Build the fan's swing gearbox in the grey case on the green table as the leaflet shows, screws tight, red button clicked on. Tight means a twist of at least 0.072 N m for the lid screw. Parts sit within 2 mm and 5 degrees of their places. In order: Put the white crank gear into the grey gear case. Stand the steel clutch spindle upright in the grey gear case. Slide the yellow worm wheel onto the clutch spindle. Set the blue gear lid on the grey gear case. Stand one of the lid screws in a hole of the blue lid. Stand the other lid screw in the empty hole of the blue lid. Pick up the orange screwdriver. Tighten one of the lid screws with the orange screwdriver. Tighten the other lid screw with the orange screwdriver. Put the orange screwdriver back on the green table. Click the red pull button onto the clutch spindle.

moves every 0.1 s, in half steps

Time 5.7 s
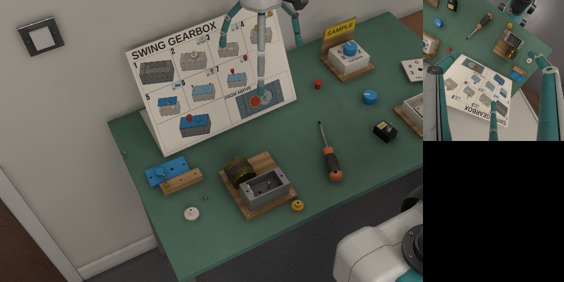C552 R514680443500600500410500456175t500404700i583548700m417548700e601624432

R499498496
B500505500
B500516500
B500531500
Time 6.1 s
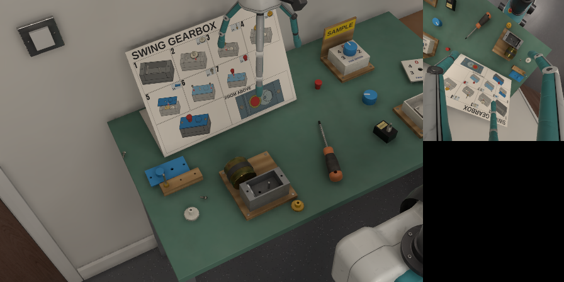C552 R512680442499600499410499456175t500404700i583548700m417548700e598624431

B500545500
B500554500
B500557500
B500554500
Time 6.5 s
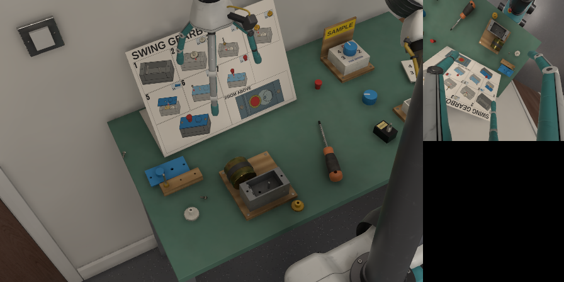C552 R487680430500600500410500456175t500404700i583548700m417548700e576624421

B500545500
B500533500
B500518500
hold
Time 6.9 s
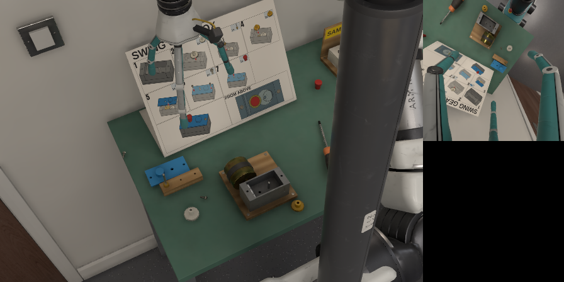C552 R475680424501600500410501456175t500404700i583548700m417548700e565625415

hold
hold
hold
hold
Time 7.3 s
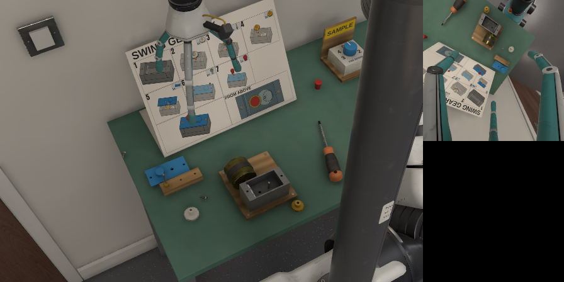C552 R479680426500600500410499456175t500404700i583548700m417548700e566625415

hold
hold
hold
hold
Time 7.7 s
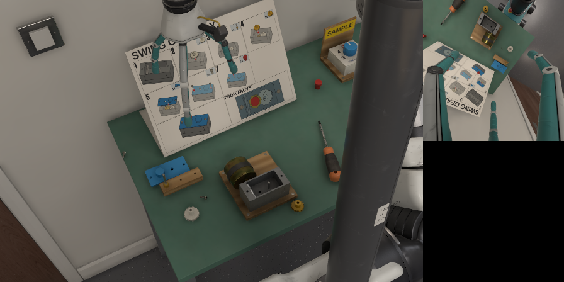C552 R477680425500600500410500456175t500404700i583548700m417548700e564624414

hold
R499502498 B500500500
R497516499e496534517
R496536500e495562530
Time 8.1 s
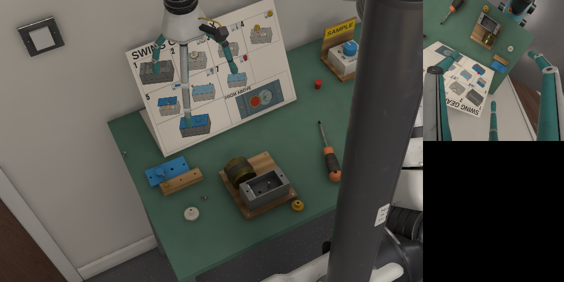C552 R477681425500600500410500456175t500404700i583548700m417548700e565625415

R496558500499500498500e494586541
R498568501e495592543
R499566498e496592540
R500560496e496590540
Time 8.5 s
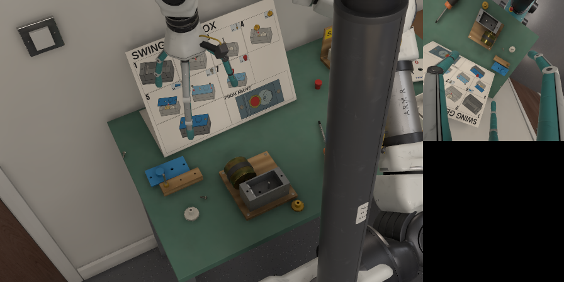C552 R477692425500600499410500456175t500404700i583548700m417548700e564639421

R500548494500500500500e495584536
R502530493e493574531
R502512493e495550521
Re496528512
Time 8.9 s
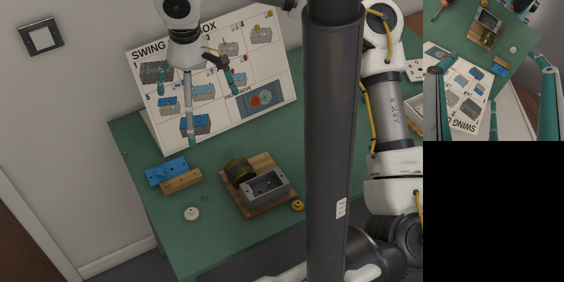C552 R478697425500600499410500456175t500404700i583548700m417548700e563650426

R500496494
hold
R499500496500500500500
hold
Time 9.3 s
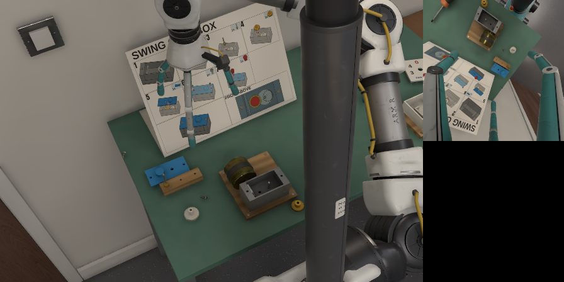C552 R478697425500600499410500456175t500404700i583548700m417548700e562651426

hold
R496514489500490500500t500505500i496498500m504498500e504500500
R493528481502482499500t500510500i491495500m509495500e506496498
R490540474502474499500t500512500i490494500m510494500e507502502
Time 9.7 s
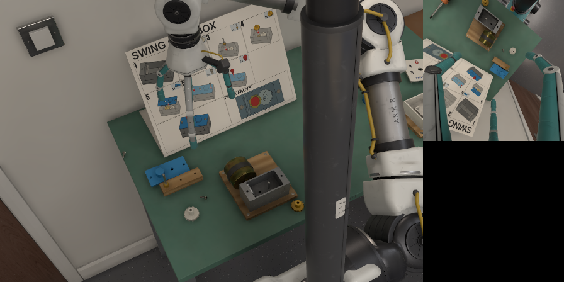C552 R477700424500600500413500451163t500412700i576544700m424544700e563651426

R491544471500472500500t500511500i491495500m509494500
R491546471500470500500t500511500i491495500m509495500
R491546471500470500500t500511500i491495500m510495500
R489546472500470500500t500511500i491495500m510495500
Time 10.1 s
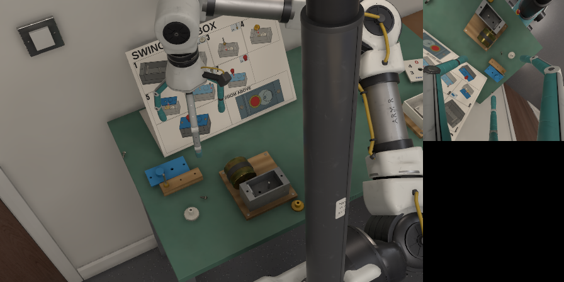C552 R476707420500600500422500437135t500427700i565537700m436537700e562653427

R488544470500470500500t500511500i490494500m509494500
R489546472500470500500t500511500i490494500m509494500
R491546471500470500500t500511500i490494500m510494500
R491544471500470500500t500511500i490494500m510495500
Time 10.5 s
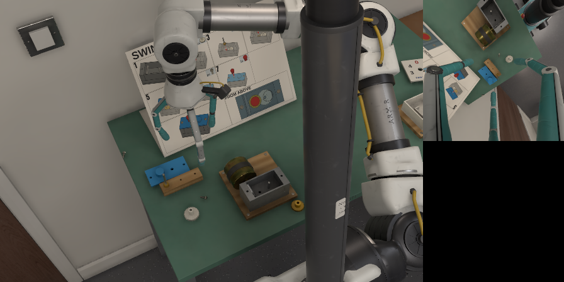C552 R474715415500600500434500425106t500441700i552530700m448530700e561656429

R490544469500470500500t500511500i490494500m510495500
R489544472500470500500t500512500i490494500m510494500
R491546471500468500500t500512500i490494500m510494500
R491546471500470500500t500512500i490494500m510494500
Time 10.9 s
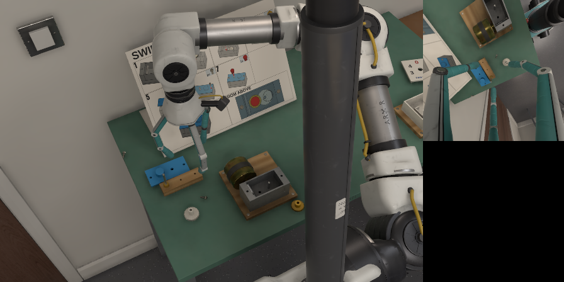C552 R473722411500600500447500415077t500457700i540523700m460523700e559660431

R490546469500470500500t500512500i490494500m510494500
R489546472500470500500t500512500i489494500m511494500
R489546472500470500500t500513500i489494500m511494500
R489544472500470500500t500513500i489494500m511494500
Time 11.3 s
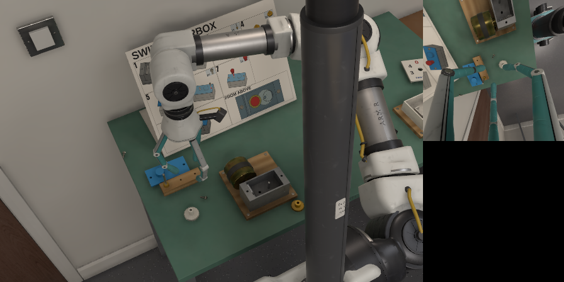C552 R471730407500600500462500407046t500473700i526515700m474515700e556664432

R491544471500470500500t500506500i490494500m510494500
R491544471501470502500t500504500i495497500m505497500
R490546469501470502500t500503499i498499499m502499499
R491546471500470500500t500508498i494496498m506496498
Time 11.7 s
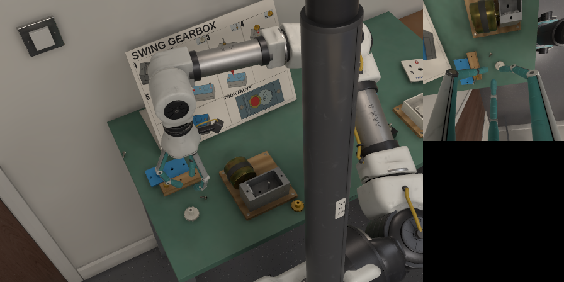C552 R470737403500600501478501402030t500480699i519511699m481511699e553668433

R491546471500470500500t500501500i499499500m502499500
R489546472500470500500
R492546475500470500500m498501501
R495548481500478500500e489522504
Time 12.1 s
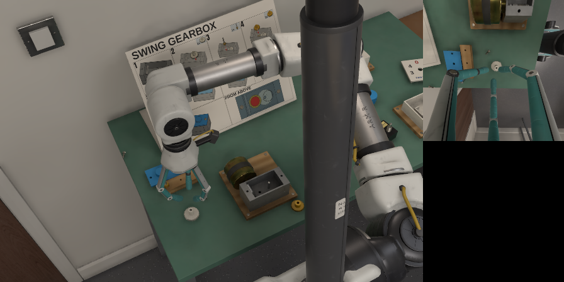C552 R469745399500600500495500400027t500480700i518510700m483510699e550672434

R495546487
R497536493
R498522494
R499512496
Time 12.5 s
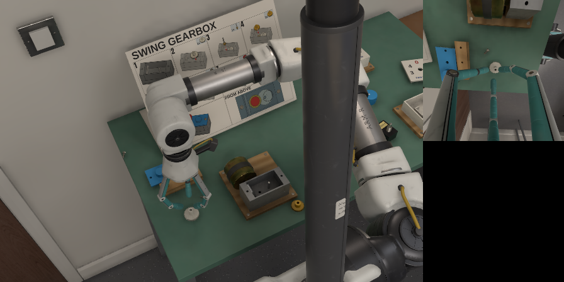C552 R468751398500600500498500400027t500480700i518510700m483510700e549674434

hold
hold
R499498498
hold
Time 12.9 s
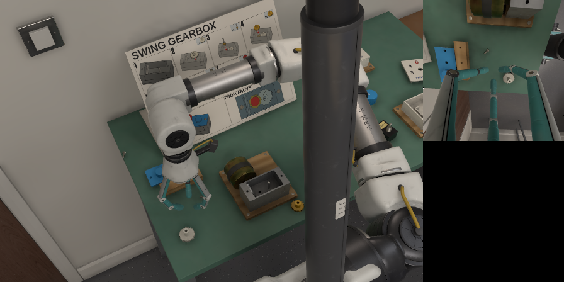C552 R468751398500600500498500400027t500480700i518510700m483510700e549674434

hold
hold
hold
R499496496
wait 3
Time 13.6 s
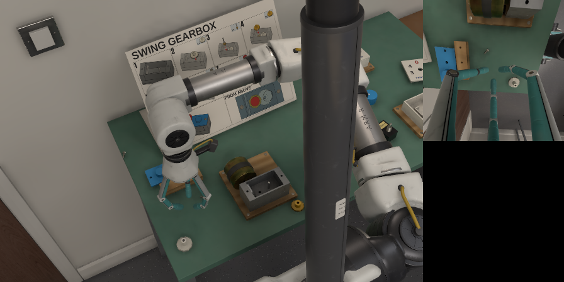C552 R468751398500600500498500400027t500480700i518510700m483510700e549674434

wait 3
R496496478500496500500
R493494455500492500500
R489490427500486500500
R485490407500482500500
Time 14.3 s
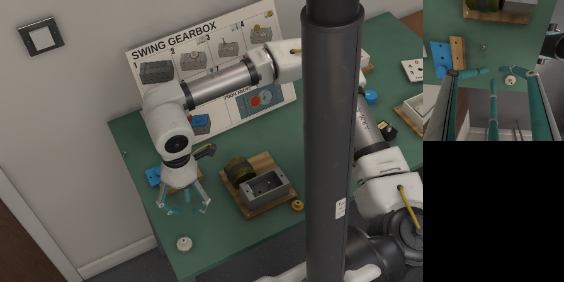C552 R467750393500600500502500400027t500480700i518510700m482510700e546674433

R483494401500480500500
R485500407500482500500
R489514433500486500500
R494522462
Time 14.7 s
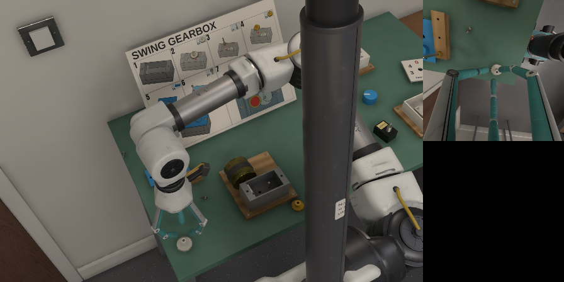C552 R465750379500600501512501401027t500480700i518510700m482510700e537672430

R498524484
R500516494
R500508496
hold
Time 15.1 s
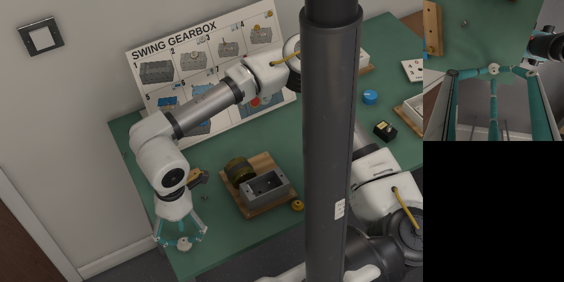C552 R465754377500600500513500401027t500480700i518510700m482510700e535674430

hold
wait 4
R499506498
R499516498
R501524497
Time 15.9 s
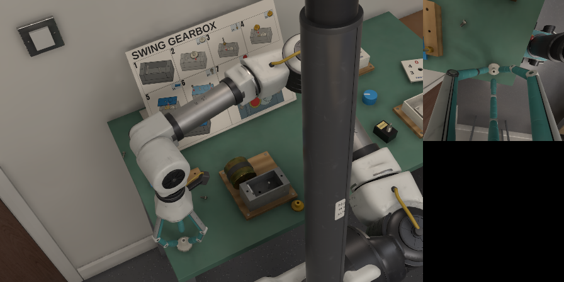C552 R465755377500600500513500401027t500480700i518510700m482510700e535674430

R501526497499500498500
hold
R499510496
hold
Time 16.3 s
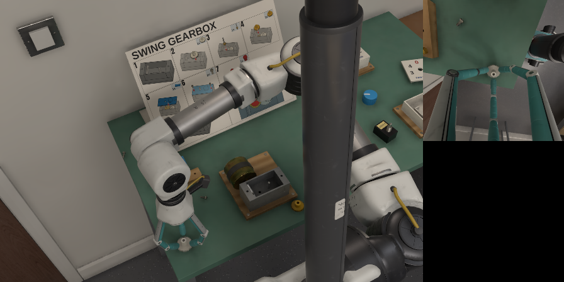C552 R465758377500600500513500401027t500480700i518510700m482510700e535676430

hold
hold
R499498498t500503500i497499500m502499500
Rt500505500i495498500m504498500
Rt500505500
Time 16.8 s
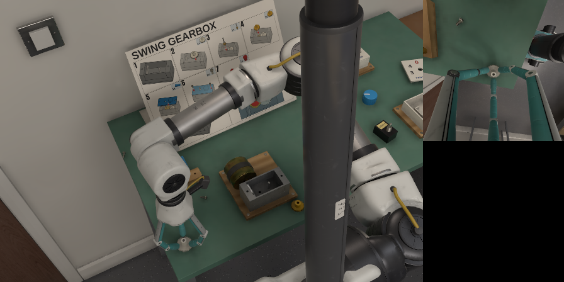C552 R465758377500600500513500401023t500483700i515509700m484509700e535676430

Rt500505500i496497500m504497500
Rt500505500i496497500m504497500
Ri496497500m504497500
Rt500504499i496498499m504498499
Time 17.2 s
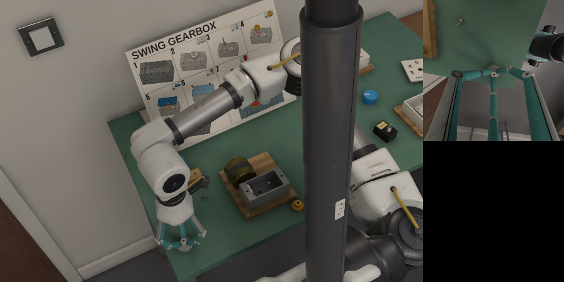C552 R465758377500600500513500401011t500489700i511506700m489506700e535676430

Rt500507497i491495496m509495496
Rt500510496i487493494m513493494
Rt500508497i489494495m511494495
Rt500509497i487493495m512493495
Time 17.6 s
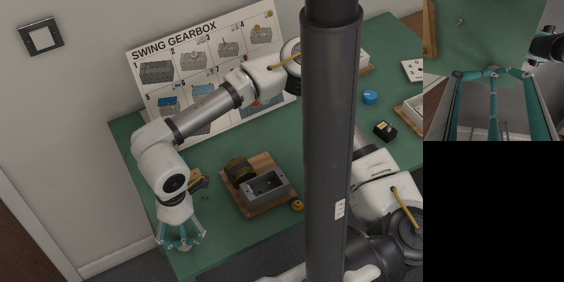C552 R465758377500600500513500401007t500491698i509505699m490505699e535676430

Rm513493495
hold
hold
R499494498
R499472498
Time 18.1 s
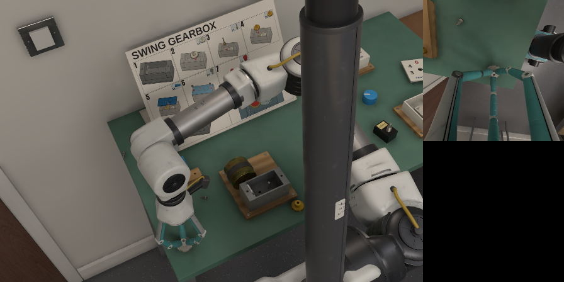C552 R465758377500600500513500401007t500491698i509505699m490505699e535676430

R501446497
R507420502
R516406507
R530402516500502500500
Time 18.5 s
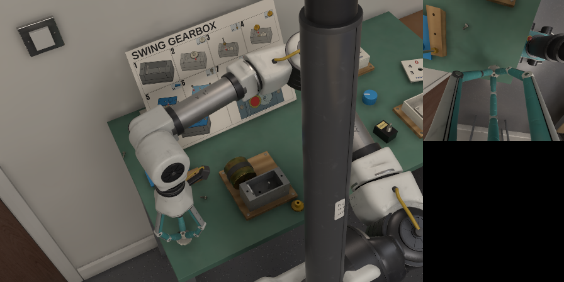C552 R466748377500600500513500401007t500491698i509505699m490505699e537671430

R547406527
R572418541500506500500
R597434555502510499500
R617456568502514499500
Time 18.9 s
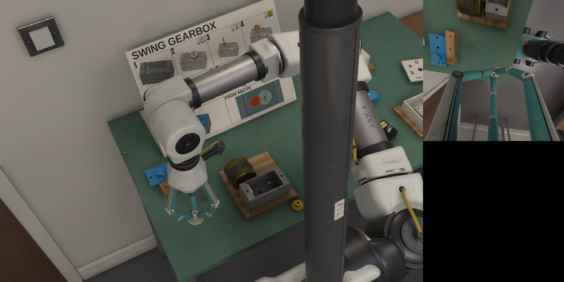C552 R476735384500600500510500401007t500491698i509505699m490505699e550666432

R628474575502514499500e659510522
R632488579500514500500e670520513
R632494579499512498500
R631498578499512498500
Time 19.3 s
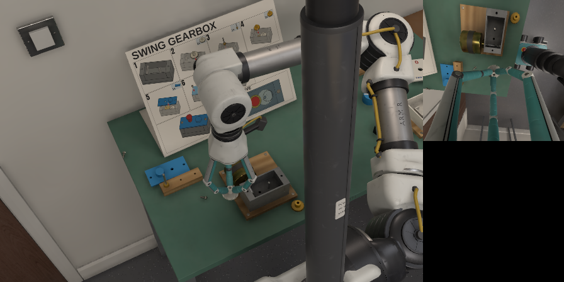C552 R497731397499600500503500400007t500491698i509505699m490505699e577668435

R625502572501512497500
R602518559501510497500
R574534542m513494495
R544546524501504497500
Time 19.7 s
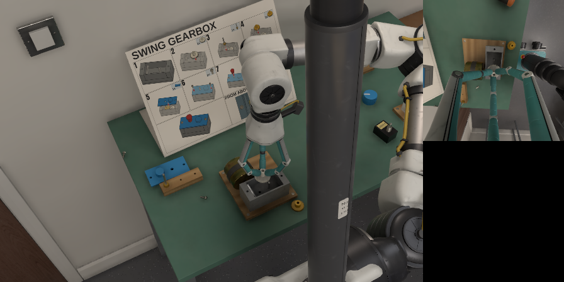C552 R514734407499600500497500400007t500491698i509505699m490505699e598675432

R519548510
R507536502
R499522498
R499510496
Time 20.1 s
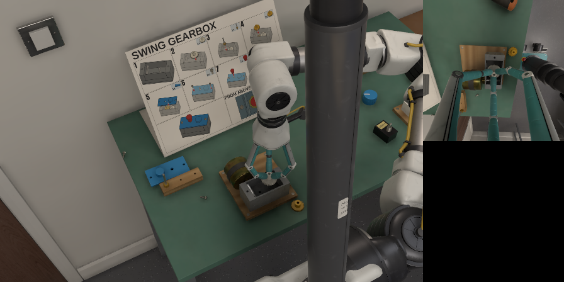C552 R517741409500600500496500400007t500491698i509505699m491505699e601679432

R499504496
hold
hold
hold
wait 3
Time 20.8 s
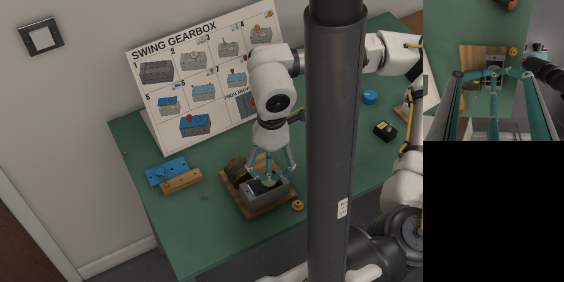C552 R517741409500600501496501400007t500491698i509505699m491505699e601679433

R500502500497500499500
R500508500495500498500
R500512500
R497516499496500500500
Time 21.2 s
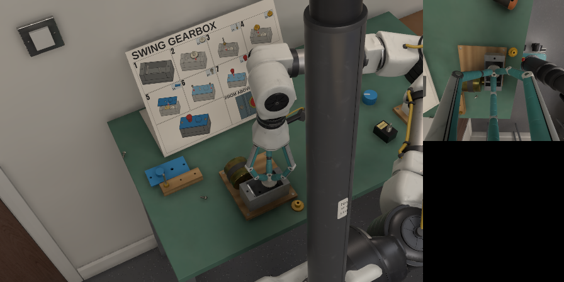C552 R517743409501600499496499400007t500491698i509505699m491505699e601680433

R499520498i486493494
R499524498
R499524498
R499522498e506506498
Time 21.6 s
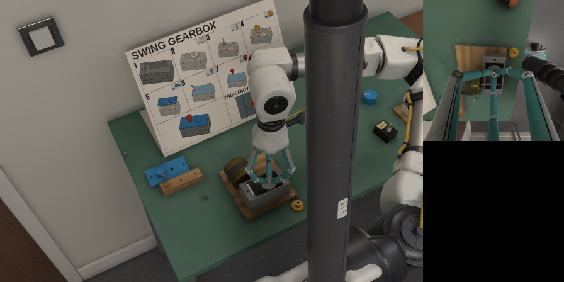C552 R517746409501600497496497400007t500491698i509505699m490505699e602682433

R499514496
hold
hold
hold
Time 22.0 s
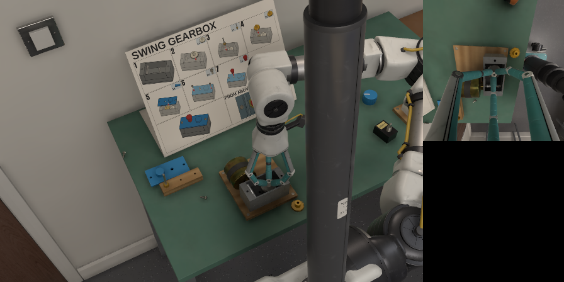C552 R517748409501600497496497400007t500491698i509505699m490505699e602682433

hold
Rt500504499i493497498m507497498
Rt500501500i500500501m500500501
Rt500499500i501500500m499500500
Rt500498500i501501500m499501500
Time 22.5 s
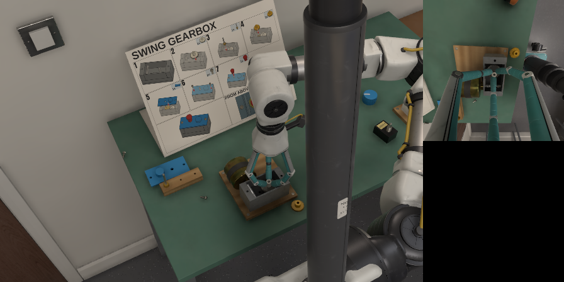C552 R517748409501600497496497400010t500490699i511506700m489506700e602682433

Rt500498500i501501499m499501499
Rt500497499i502501499m498501499
Rt500497500
Rt500496500i502501500m498501500
Rt500497501i502501501
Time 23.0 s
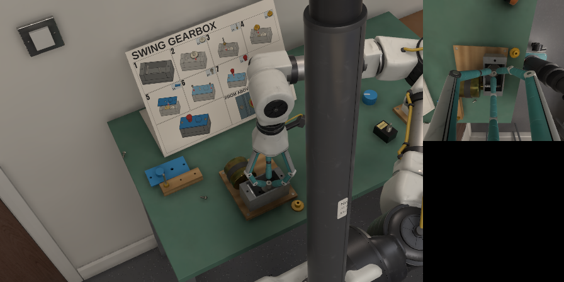C552 R517748409501600497496497400016t500487698i513507699m487507699e602682433

Rt500496501
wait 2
R497484499t500496502
R497460499t500495502
R485438500
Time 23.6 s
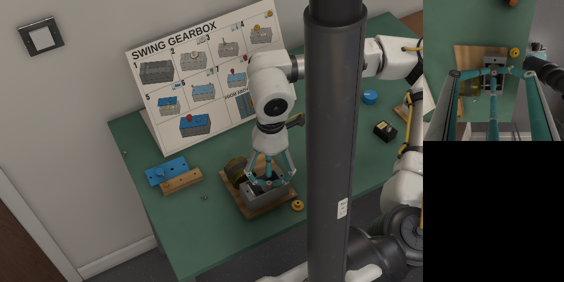C552 R517746409501600497496497400020t500483700i514508699m486508699e602681433

R463424499502498499500t500499500
R431432504502496499500t500501499m499501501
R395452507502492499500t500502499
R368474509502490499500
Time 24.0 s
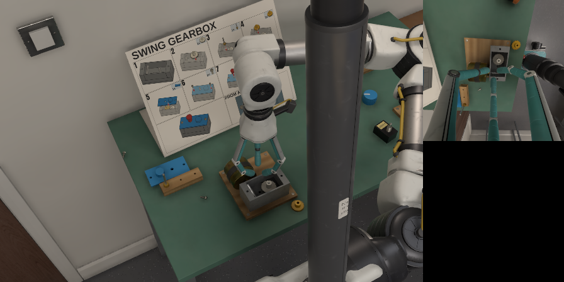C552 R508736410501600498498498400020t500483699i514508699m486508699e592675434

R354488510503490501500e364480515
R347496510503490501500e361484507
R347498510503490501500e363490500
R347498510503490503500e363490491
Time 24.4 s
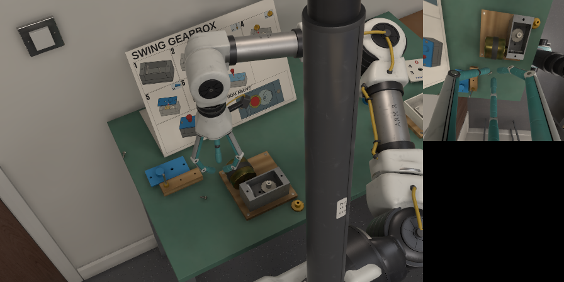C552 R485735412502600499504499400020t500483699i514508699m485509700e568672436

R347498510503490503500e368498485
R354500510503490503500e372502479
R366504509503492503500e384508477
R395514507503494503500e410508479
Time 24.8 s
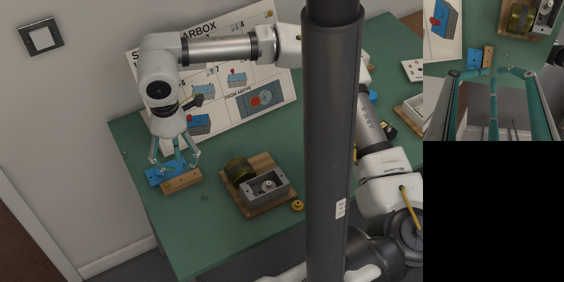C552 R461735414501600499509499400020t500483699i514508699m485509700e547672433

R435526504e449516490
R468530502
R489524500
R496514500
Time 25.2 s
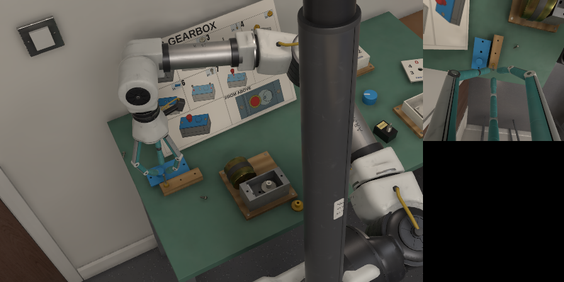C552 R453739415500600500511500401020t500483699i514508699m485509700e540674432

R499506496
hold
hold
R499498498
